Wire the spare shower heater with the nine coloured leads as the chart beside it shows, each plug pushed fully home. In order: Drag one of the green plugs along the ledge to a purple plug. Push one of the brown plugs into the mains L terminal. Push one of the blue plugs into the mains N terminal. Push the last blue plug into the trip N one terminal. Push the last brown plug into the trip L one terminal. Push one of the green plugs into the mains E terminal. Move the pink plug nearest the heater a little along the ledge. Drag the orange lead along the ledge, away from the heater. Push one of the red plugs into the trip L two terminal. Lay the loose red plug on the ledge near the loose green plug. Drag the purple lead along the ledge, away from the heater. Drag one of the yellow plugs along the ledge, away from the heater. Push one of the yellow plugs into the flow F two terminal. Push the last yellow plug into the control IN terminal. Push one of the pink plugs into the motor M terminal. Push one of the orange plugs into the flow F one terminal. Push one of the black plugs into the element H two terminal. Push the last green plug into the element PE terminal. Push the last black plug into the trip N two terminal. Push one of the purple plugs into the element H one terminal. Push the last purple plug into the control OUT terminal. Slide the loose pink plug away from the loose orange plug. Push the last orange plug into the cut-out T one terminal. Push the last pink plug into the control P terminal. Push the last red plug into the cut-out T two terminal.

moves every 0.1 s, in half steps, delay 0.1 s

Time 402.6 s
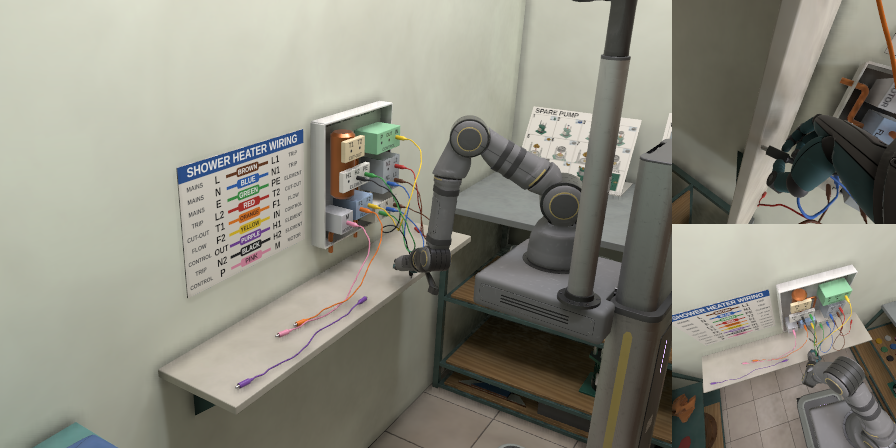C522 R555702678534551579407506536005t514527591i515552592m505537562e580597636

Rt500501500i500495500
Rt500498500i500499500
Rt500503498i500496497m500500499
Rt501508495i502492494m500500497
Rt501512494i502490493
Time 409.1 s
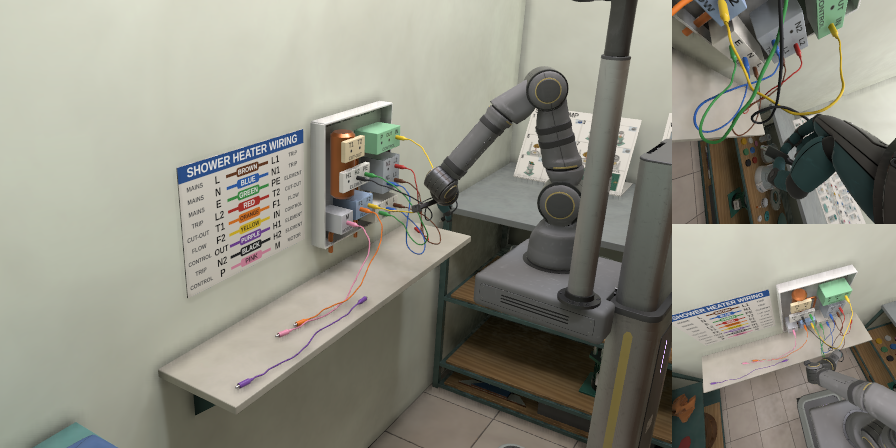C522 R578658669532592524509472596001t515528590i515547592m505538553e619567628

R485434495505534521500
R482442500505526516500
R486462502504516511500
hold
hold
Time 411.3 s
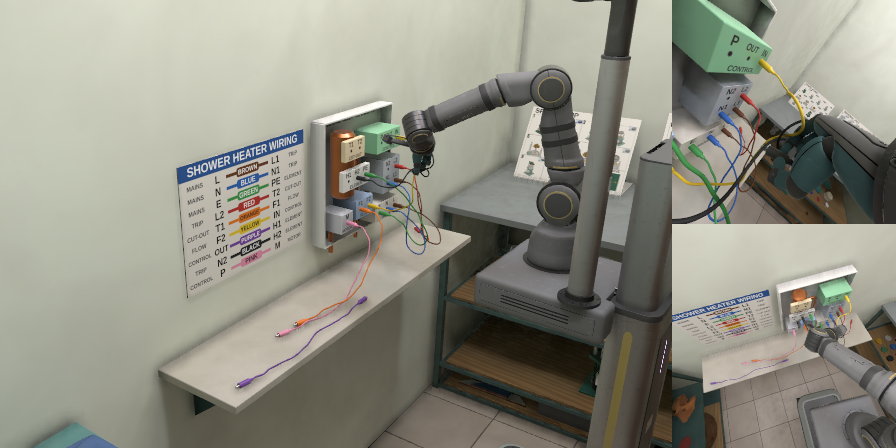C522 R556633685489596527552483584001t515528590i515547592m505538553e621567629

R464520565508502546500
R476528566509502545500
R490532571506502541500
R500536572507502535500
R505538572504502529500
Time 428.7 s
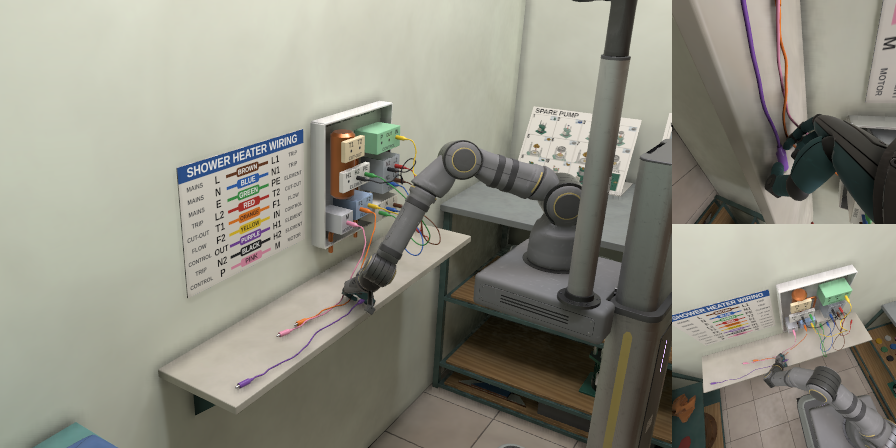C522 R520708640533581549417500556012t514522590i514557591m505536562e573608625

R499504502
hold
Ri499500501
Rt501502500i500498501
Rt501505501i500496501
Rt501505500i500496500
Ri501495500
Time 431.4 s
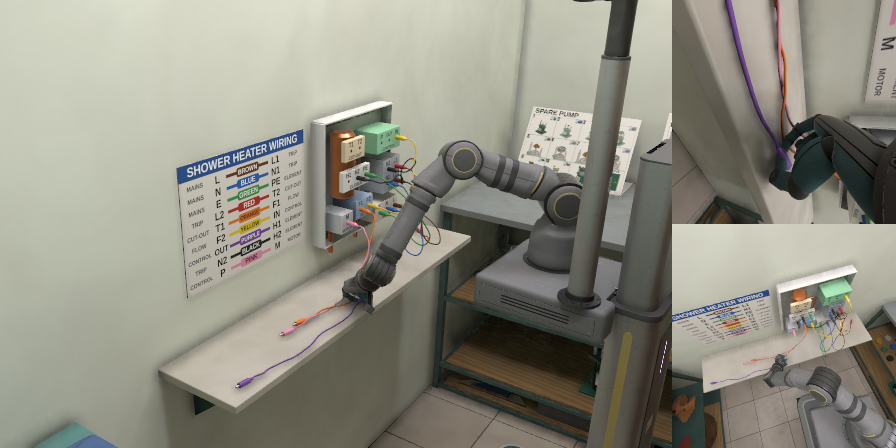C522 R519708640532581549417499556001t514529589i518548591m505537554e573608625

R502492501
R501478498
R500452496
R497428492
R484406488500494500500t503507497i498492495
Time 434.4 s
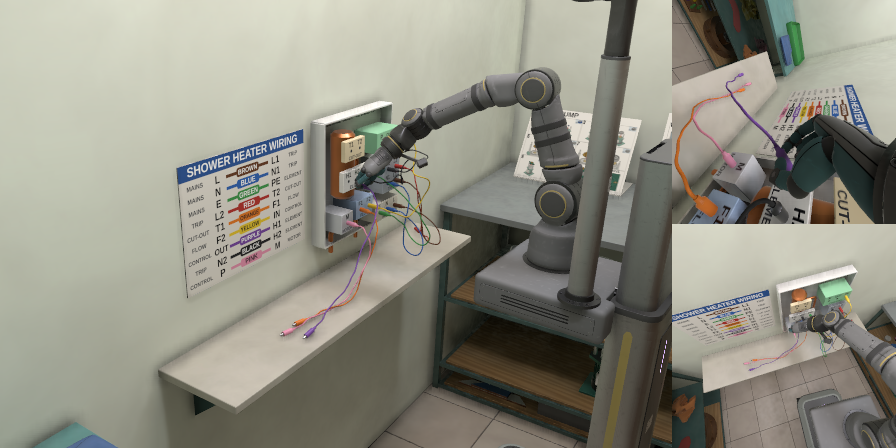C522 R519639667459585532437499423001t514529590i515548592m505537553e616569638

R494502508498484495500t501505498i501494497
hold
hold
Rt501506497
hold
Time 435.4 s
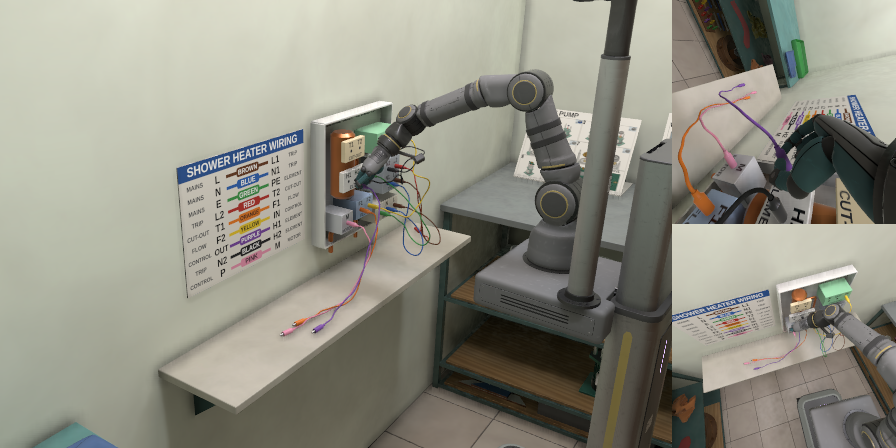C522 R518639668459587529442500418002t514529590i515548592m505537553e613570639

R493500505500502500500
R488500510
R485500513
R485500513
R488500512
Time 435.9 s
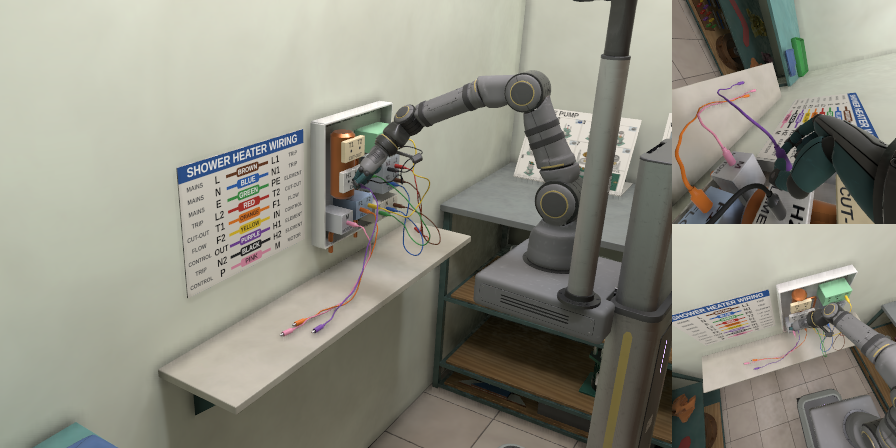C522 R516639669460587529442500419002t514529590i515548592m505537553e612571640

R488500510
R488496510
R489494508
R492492507
Rt500507496i502493496
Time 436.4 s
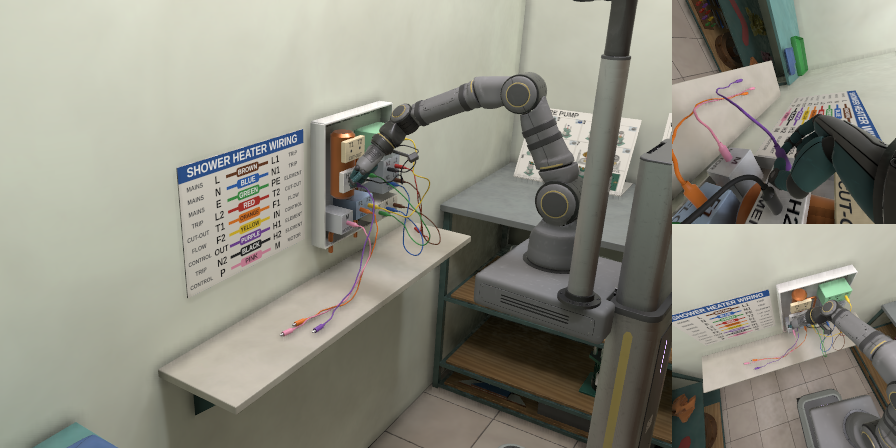C522 R515639670459587529442500419002t515529590i515548592m505537553e610572641

Rt500509496i502492496
Rt500510495i502491495
Rt500511495i501490495
Rt500512494i501489494
Rt500513493
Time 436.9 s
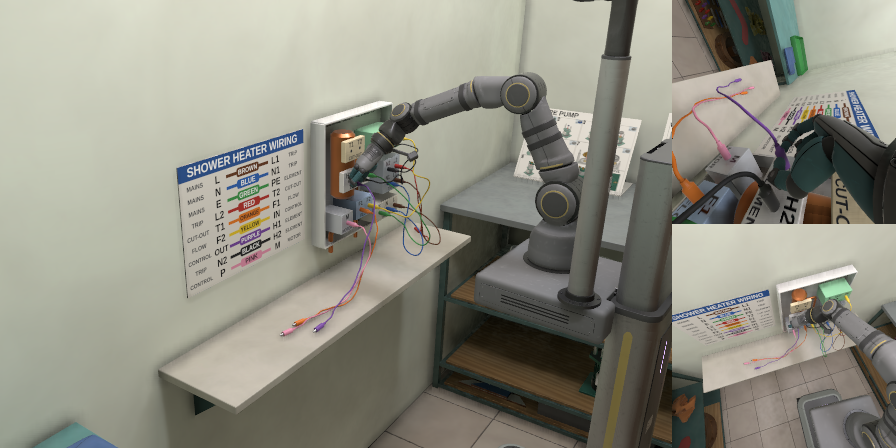C522 R514639671459587529442500419001t515529590i517548592m505537553e610572642

hold
R497500505i503488492
R496500507500494500500t501518489i504483488
R494498508500486500500t501519489
R491498509500480500500
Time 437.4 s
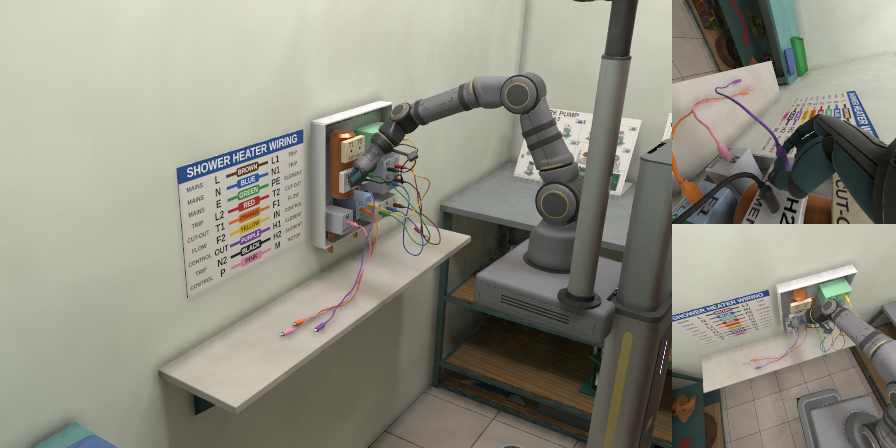C522 R514639671459587528444500417001t514529590i515548592m505537553e610573642

R488498510500480500500
R488500512500482500500
R486500511500486500500
R488500512499490502500
R488500510
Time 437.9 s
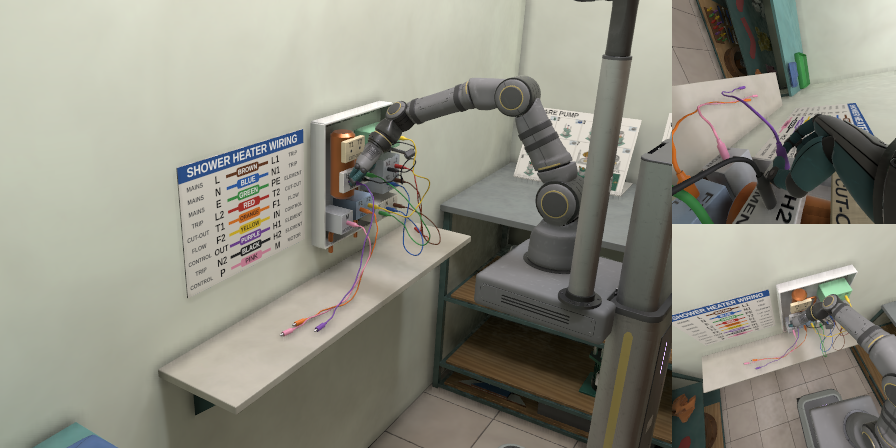C522 R513639671456587523453500411001t516529590i515548591m505537553e607575645

hold
R495500506500498500500
R496500504
hold
Rt499517490i503484490
Rt499508496i501492496
R499500502t500499500i500499500
Ri500501500
Rt500498500i500502500
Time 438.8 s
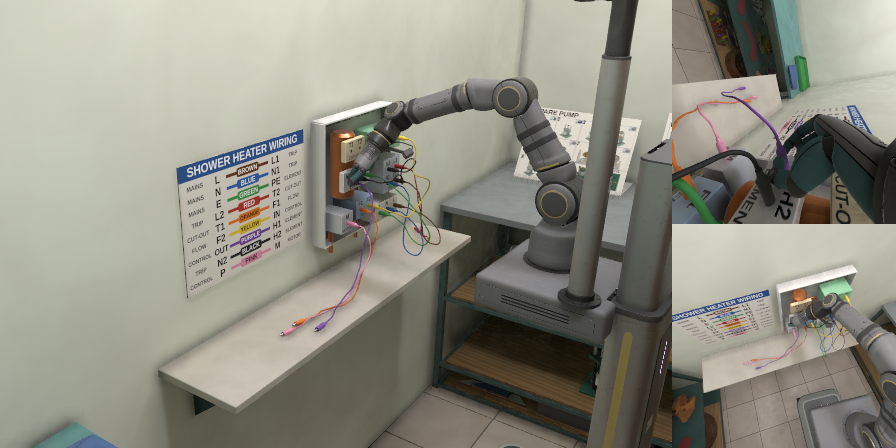C522 R513638671455587522455500411002t516528590i515548592m505537553e607575646

R501494503t500498500i500502500
R504486500t499496500i499503500
R510476498
R516466495i500502500
R514470494t499500500i500502500m500499504
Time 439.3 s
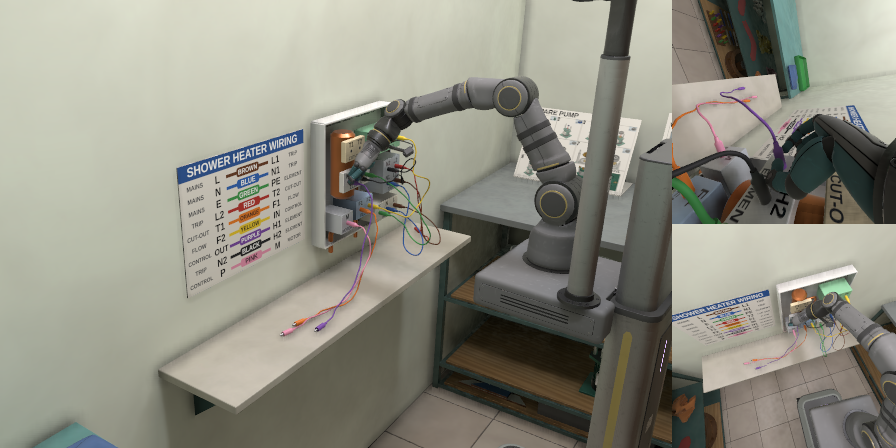C522 R513636671455587523455500411008t516524590i515552592m505537553e608574645

Rm500499506
R504490500m500499507
Rm500500505
Rm500500504
hold
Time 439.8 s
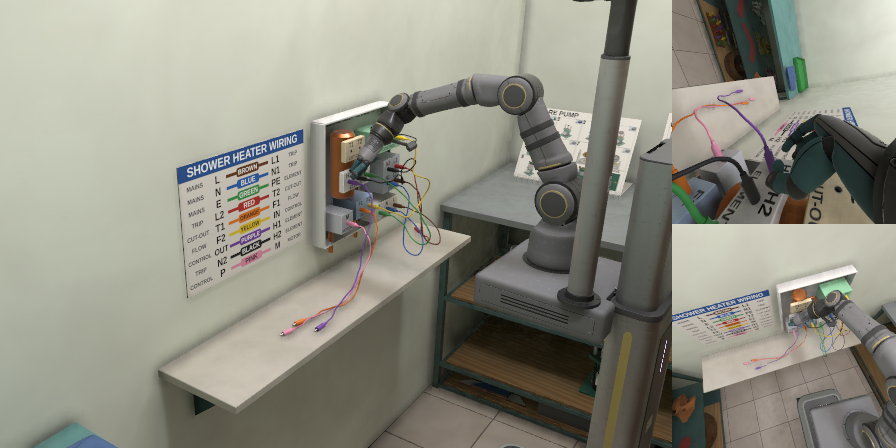C522 R515633671455587523455500411008t515525590i515554592m505536561e609573644

hold
R504492491499506497500
R512480481498516495500
R516474468498528490500
R519474458495536487500
R518484451494544486500
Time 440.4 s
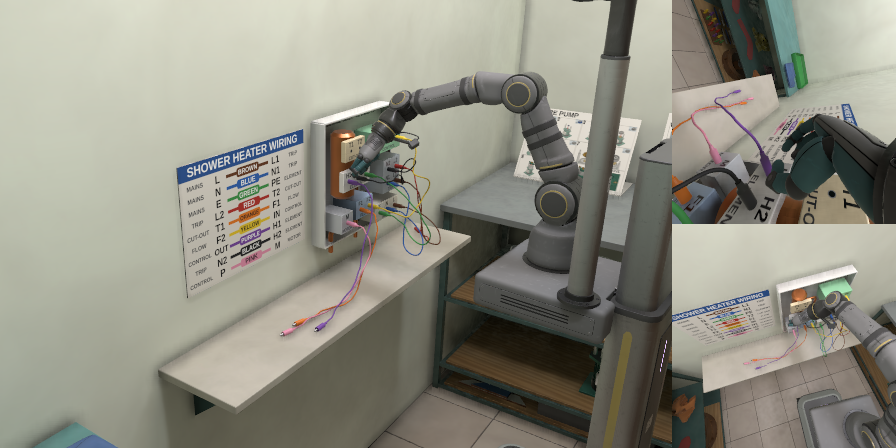C522 R517631668460588526447501415008t515525590i515554592m505536562e613571639

R517492448490548484500
R515500447489550486500
R512504448487550485500
R512512448487550487500
R510518449484550488500
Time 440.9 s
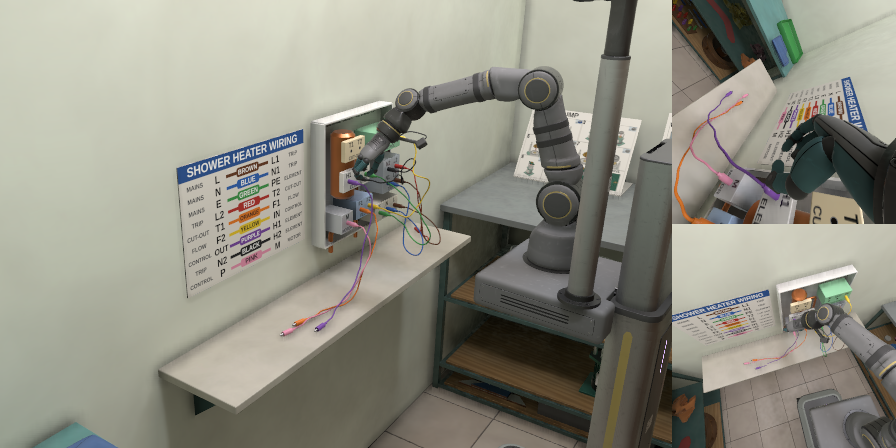C522 R520630657479593530423503436008t515525590i515554592m505536562e619567631

R508524448483550489500
R505528449482550491500
R504532451481550493500
R502538452480550495500
R499542453478550496500
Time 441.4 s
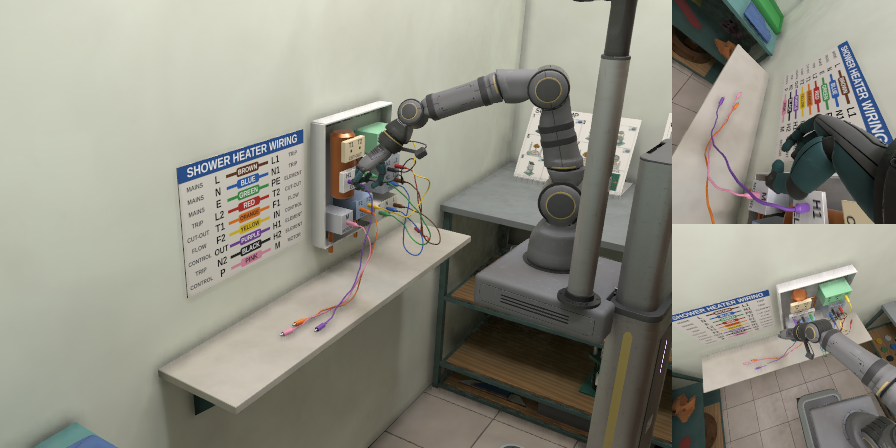C522 R522635647495597523406503465008t515525590i515554592m505536562e621566628

R496546454477550497500
R492552454476548499500
R489556454473548500500
R486560457472548502500
R483562458471546504500
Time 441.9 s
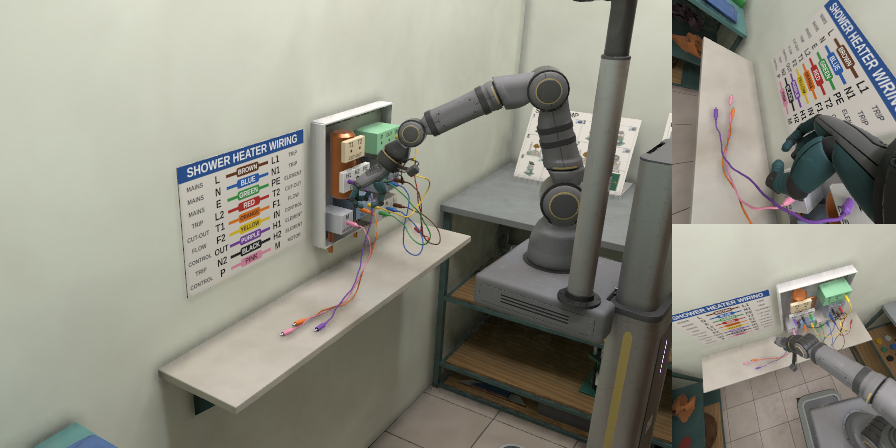C522 R521645637502600508400502497008t515525590i515554592m505536562e617567626

R480568459471546505500
R477572460469544509500
R474576463470544512500
R473582464468542515500
R470586465467540517500
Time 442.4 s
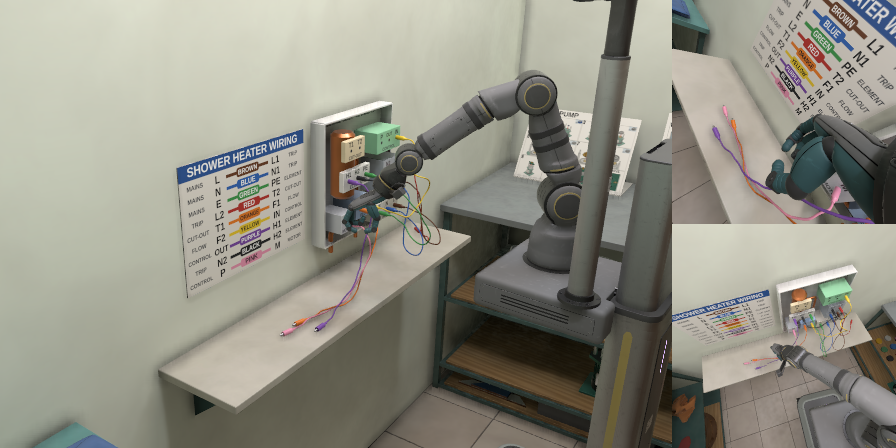C522 R517659628496599488404500528008t515525590i515554592m505536562e608570624

R469590469465538521500
R469592471464534523500
R469596476462532523500
R470598479462528523500
R470598483459526524500
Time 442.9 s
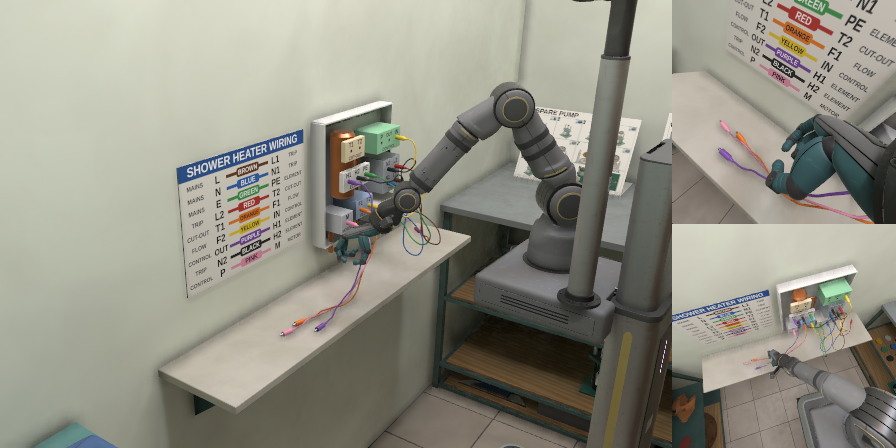C522 R510677621478592468414497550008t515525590i515554592m505536562e595579624

R472594484459522524500
R475590488462518523500
R479582488468514520500
R483572489474510516500
R488552492
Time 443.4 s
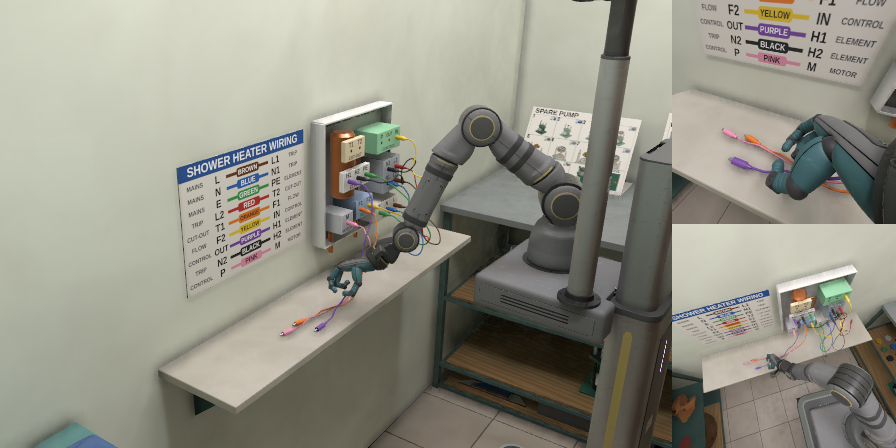C522 R504695617460577451422499562008t515525590i515554592m505536562e581594633

R493530496490504506500
hold
hold
R501502503500500500500
R501500503
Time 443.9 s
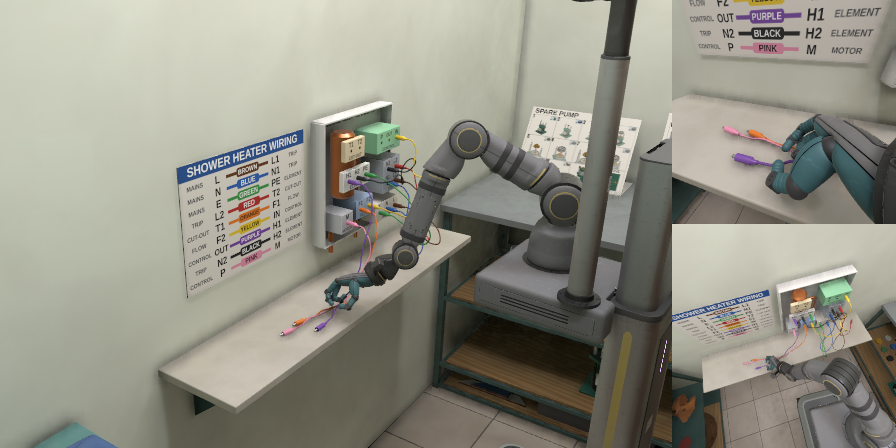C522 R502700616456573447423500564008t515525590i515554592m505536562e579598635

Rt500499500i500501499
R494502495500498500500t499497500i499503499
R484508483500496500500
R469516467500492500500
R460522455500488500500
R459526453500488500500
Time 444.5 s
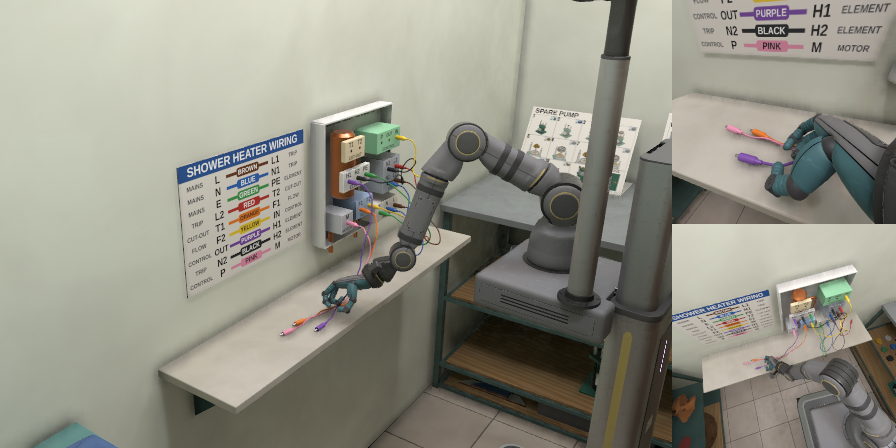C522 R499702613458573446421500562012t514522590i514557591m505536562e577601633

R462528459500490500500
R473526469
R483524480500496500500
R492520489
R497516496
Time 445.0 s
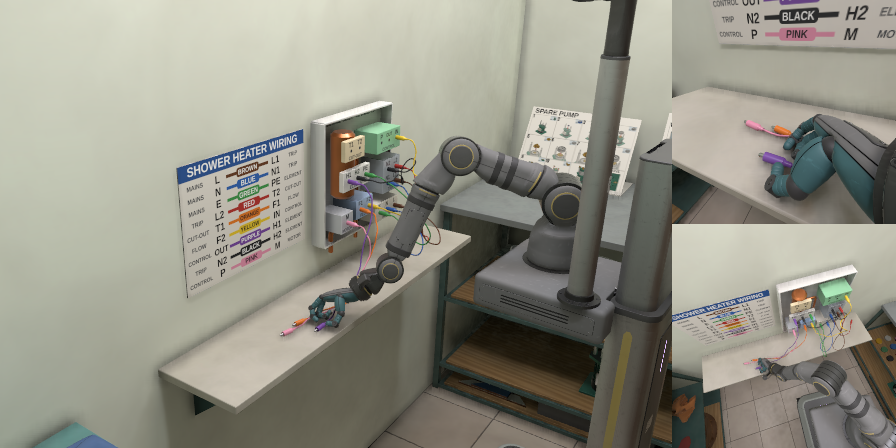C522 R493707606461573444418500557012t514522590i514557591m505536562e573608631

hold
hold
hold
Ri500500501
Rt500501501i500499501
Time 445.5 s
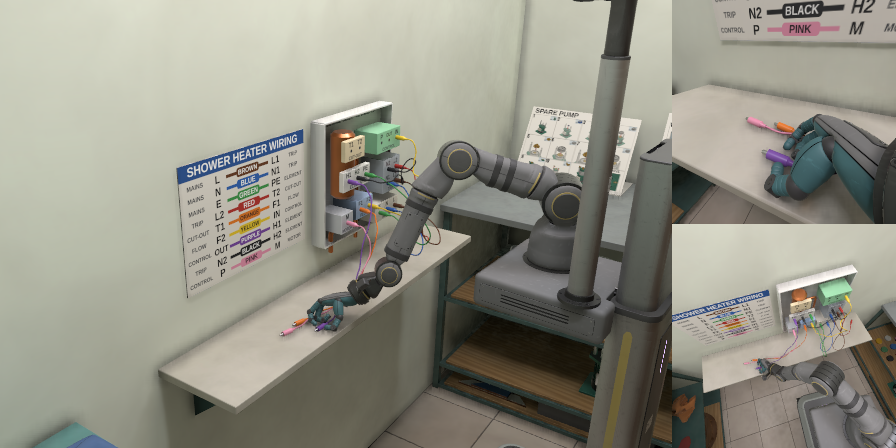C522 R493709606461573444418500557012t514522590i514557591m505536562e573609631

Rt500505501i500496501
Rt500505500i500495500
Ri501495500
Ri501495500
Rt499497500i500495500
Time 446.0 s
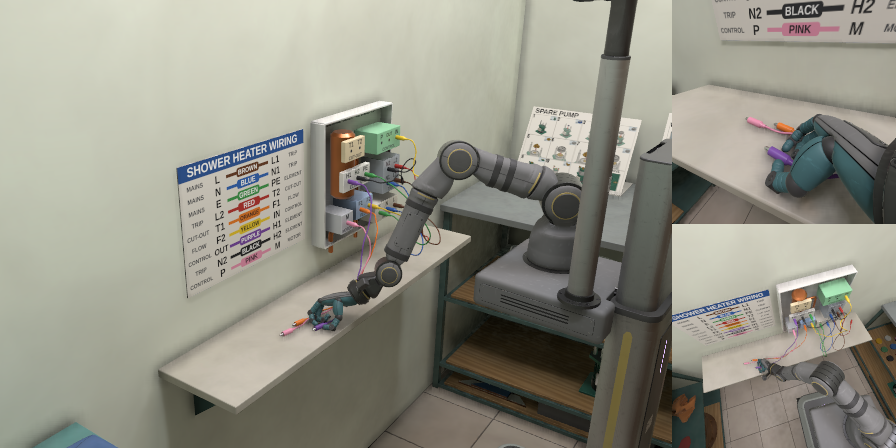C522 R493709606461573444418500557006t515526590i515552592m505536562e573609631

Ri500495500
Rt500499499i500499499
Rt500506498i501495497m500500498
Rt501511496i502492495m500500497
Rt501512495i502490494
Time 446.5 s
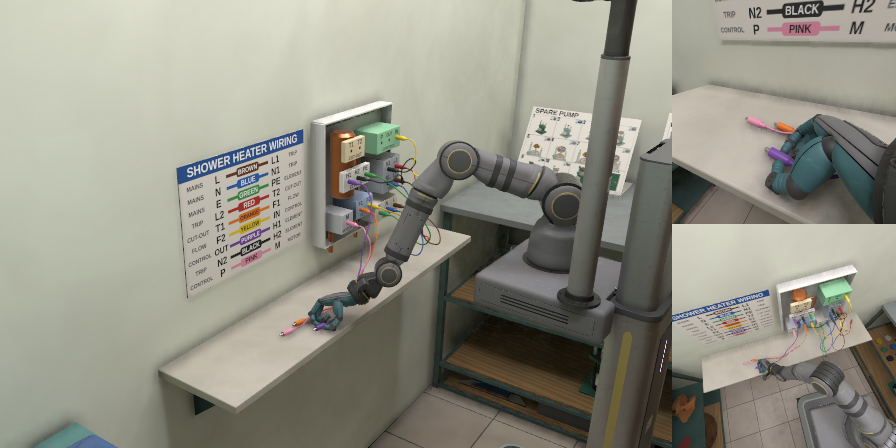C522 R493709606461573444418500557004t515526590i516548591m505536561e573609631

Rt501512495i502490495m500500497
hold
Rm500500497
Ri502490494
Rm500500498
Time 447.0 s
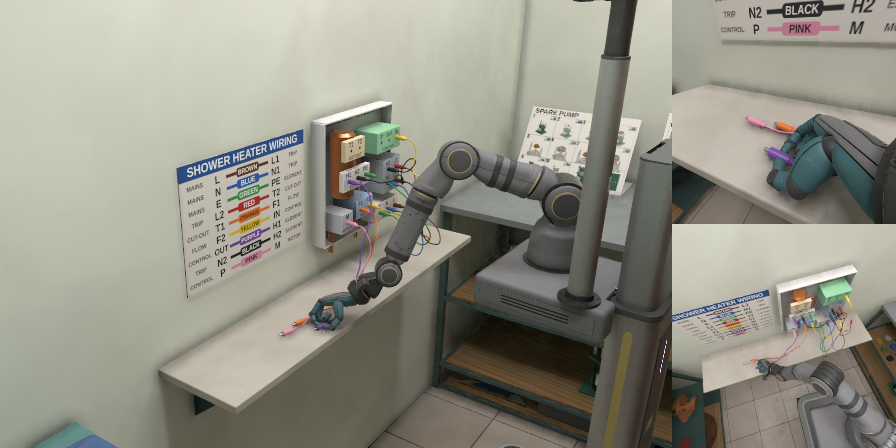C522 R493709606461573444418500557002t515527589i516547591m505537557e573609631

Rm500500498
hold
Rm500500498
Rt501512495i501488493m500500498
hold
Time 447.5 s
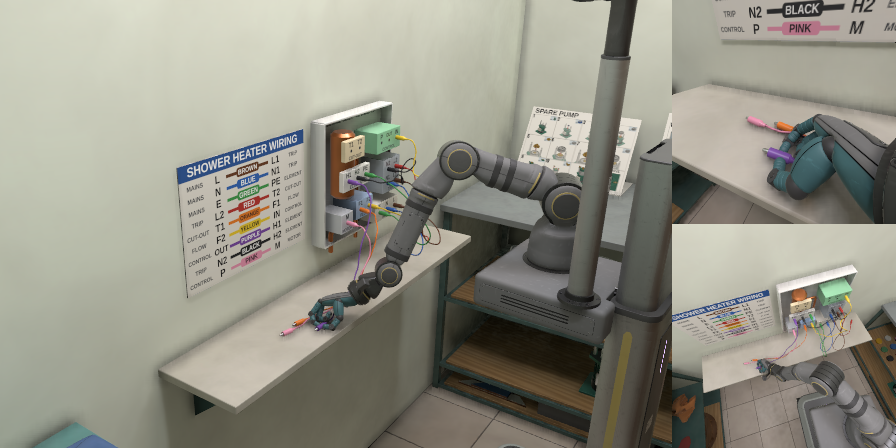C522 R493709606461573444418500557002t515528589i517547591m506537554e573609631

Rt501511496i501489494m500501498
R501494503t501512495i502488493m500501499
R503480504
R507460508499504502500
R516438512501510503500t502508497i502492495
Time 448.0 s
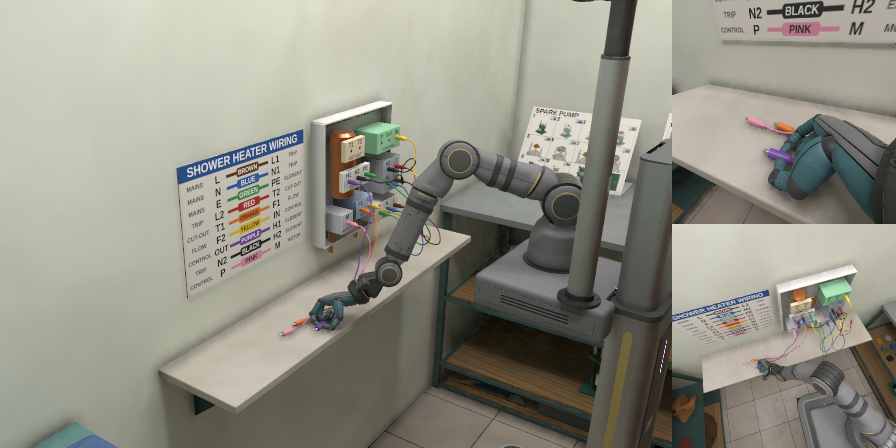C522 R493707606461574444418500557002t514528590i515547592m506538553e574607631

R528424520503520504500t501505499i501495497
R542418528506532505500
R552418535508542506500t501506498i500493496
R559418538510548507500t501508496i501492495
R562418542511550505500t502509496i502491495
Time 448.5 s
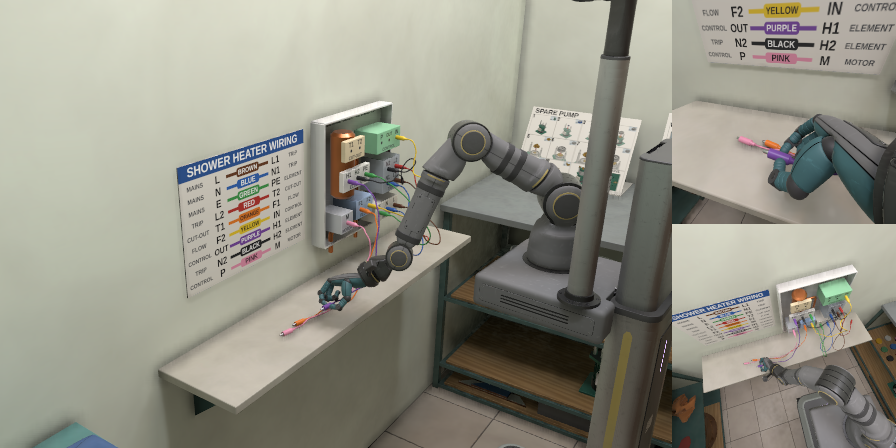C522 R499693610450573454429496570002t514528590i515547592m506538553e582592624

R562418546511552505500t502510495i502490494
R564416547509552504500t502511495i502489493
R563416549510552503500t502512494i502488492
R565416550509552500500
R564414552509552500500
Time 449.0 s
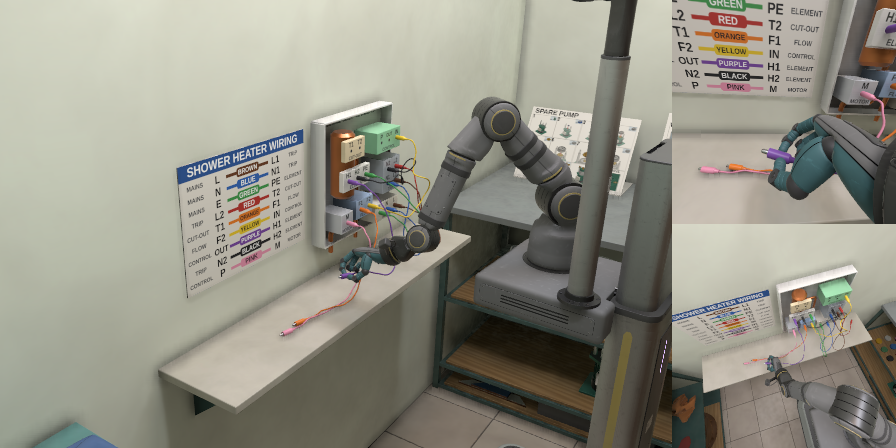C522 R511677620436574478457489589002t514528590i516547592m506538553e595579617

R562412551509554500500
R559410552508554497500
R558410553509554495500
R556408554508552493500
R555406556506552492500
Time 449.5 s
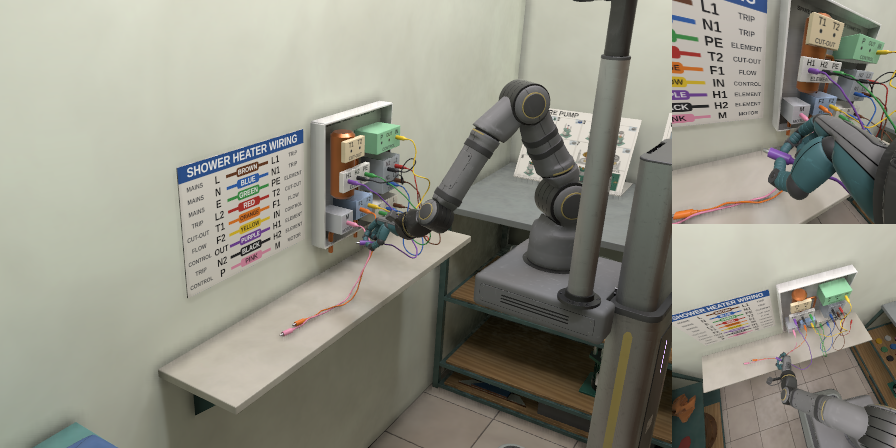C522 R522659631433574506490483598002t514528590i515547592m506538553e608571617

R553404560504552491500
R552404566503552490500
R550404574501552489500
R548408584501552489500
R547412595499550488500
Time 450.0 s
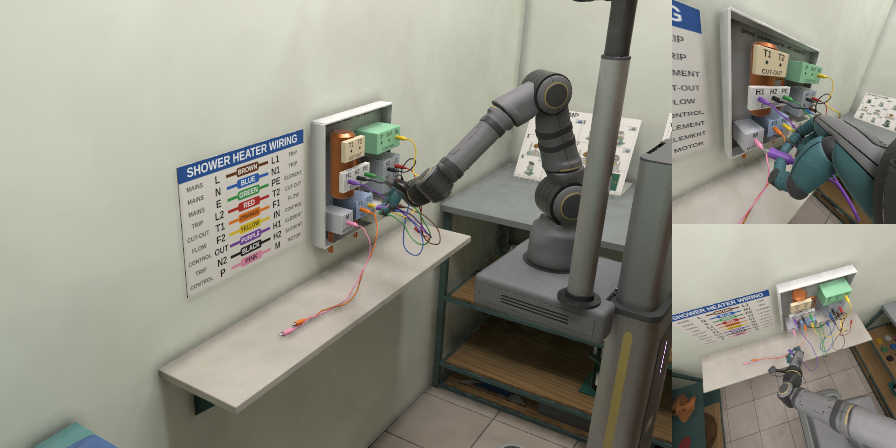C522 R533641644444577529522480595002t514528590i515547592m506538553e619567620

R545420603496546489500
R542428613495542491500
R540436618494536495500
R537444623494532495500t502509496i502491495
R537452628492528498500t501506498i501494497
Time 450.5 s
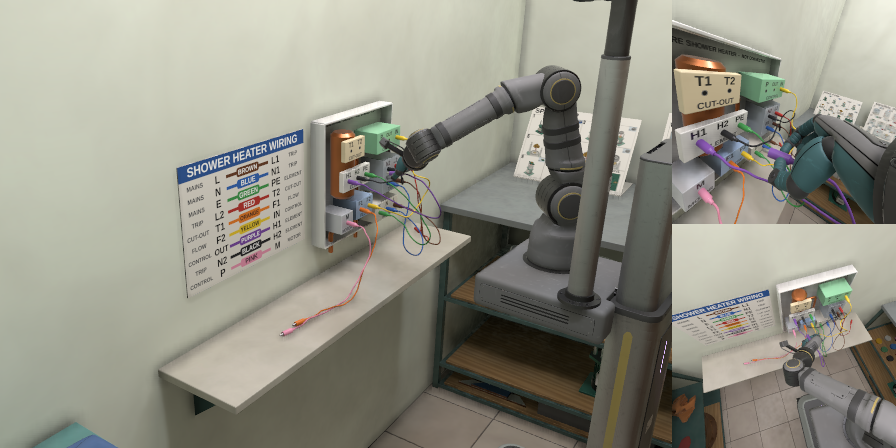C522 R541626665459581541548481586002t514528590i515547592m506538553e623566623

R535460631491526500500
R532468634491520505500
R531476636489514508500i501493496
R525488630488506514500t501508497i501492496
R520500622488498521500t502509496i502491495
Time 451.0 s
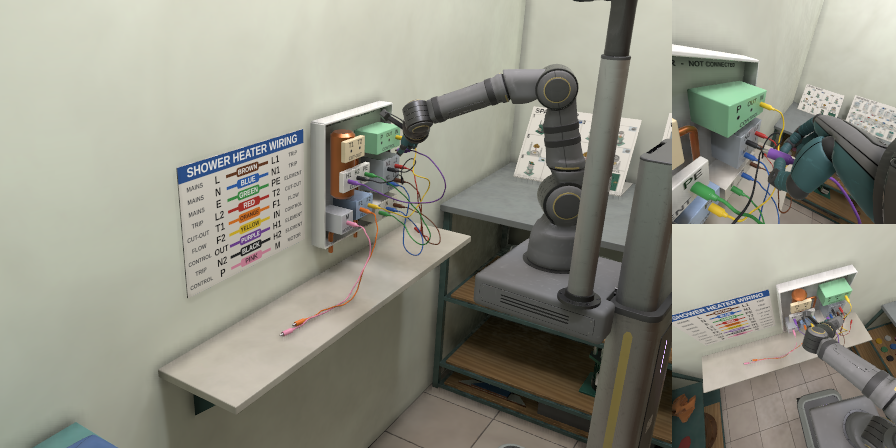C522 R548620690464584541560487579002t514528590i515547592m506538553e623566627

R510510606489494522500t502510495i502490494
R501516583493492519500t502511495i503489493
R495516560496494513500t502513494i502487492
hold
Rt501511495i502489493
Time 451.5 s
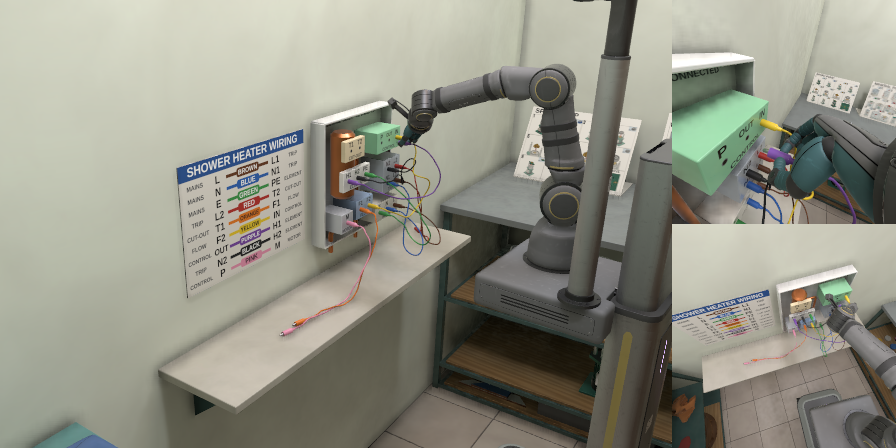C522 R549622708453582534559499581002t515528590i515547592m506538553e622566629

Rt501507497i502493496
Rt501505498i501494496
Ri499493496
hold
hold
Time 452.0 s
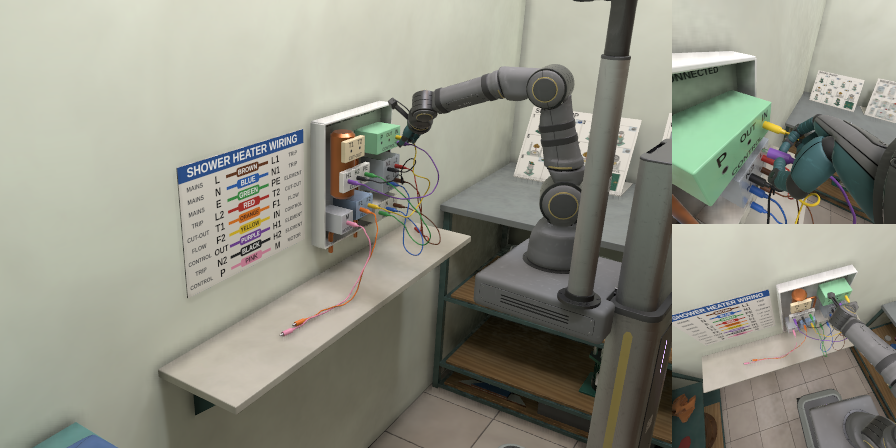C522 R548622709452581534558500581002t515528590i516547592m506538553e622566630

hold
R499500502
R496498504
R492496507501502503500
R487494509501504503500
R486496511501506503500
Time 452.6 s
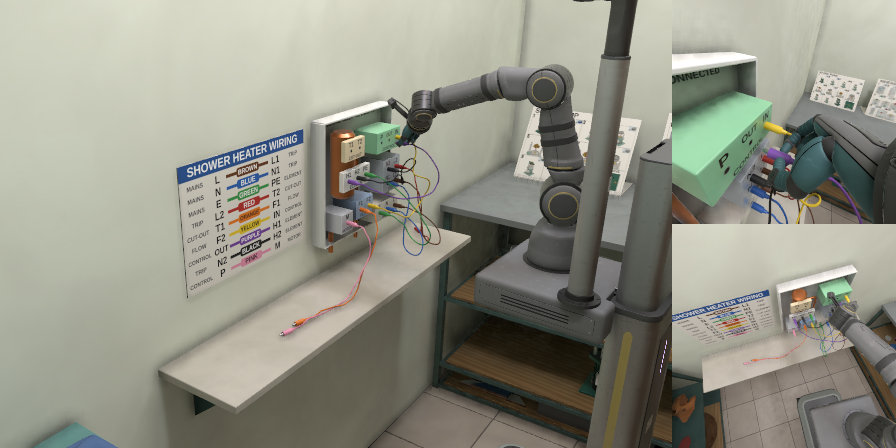C522 R548622709452581535559500581002t515528590i515547592m506538553e621567630

R486496511
R488498512
R488498510
R488500510
R489500508
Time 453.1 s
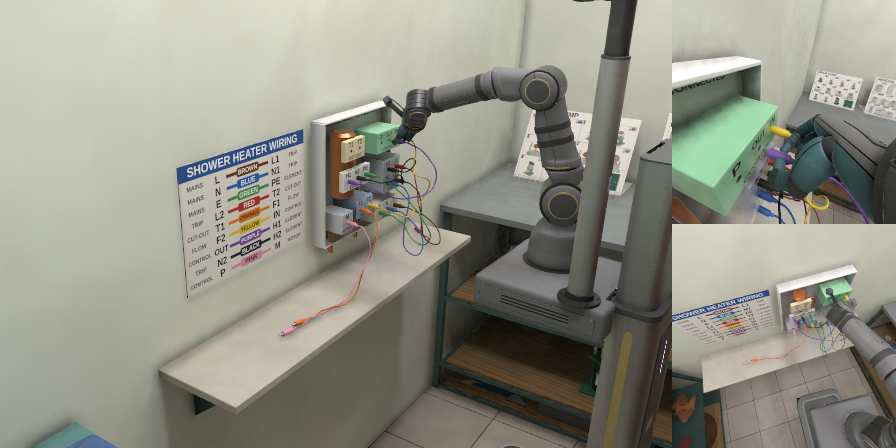C522 R545621711452580536560500580002t515528590i515547592m506538553e617568631

R489500508
R492500507
R495500506t501507497
Rt501508497i502492496
Rt501509496i502491494
